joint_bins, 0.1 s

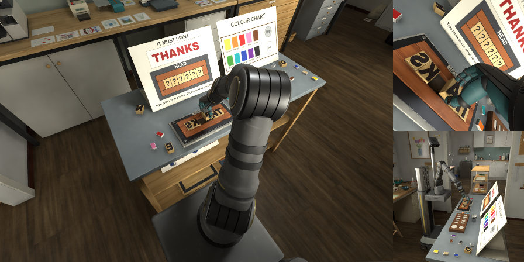R joints 49 23 19 112 20 21 -55, 458 -197 61, -12 -8 -99, 99 4 -13, 38, tips 14 11 105, 18 63 105, 3 62 105. Torso joints 522. Base. Camera 3 121 665, 51 -30 -80, -50 -86 0

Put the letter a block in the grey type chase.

124 129 125 128 126 126 131 75 128 128 128 128 128 128 128 128 128 128 128 128 128
